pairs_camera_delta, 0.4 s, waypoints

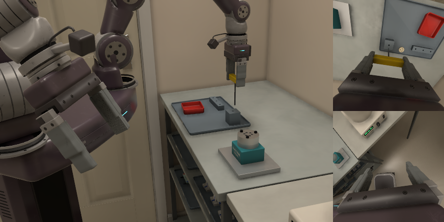R -94 46 489, 53 81 23, -33 45 -83, 94. L 233 -106 1109, 5 93 37, -20 -36 91, 75. Base. Camera 503, -7 -92 -38

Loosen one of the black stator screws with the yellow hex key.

R: position x=+0 y=+0 z=+0 | L: position x=-10 y=+10 z=-38 rotation rx=+1.4 ry=+21.1 rz=+8.8 grip=-10 | base forward=+0 left=+0 turn_left=+0.0
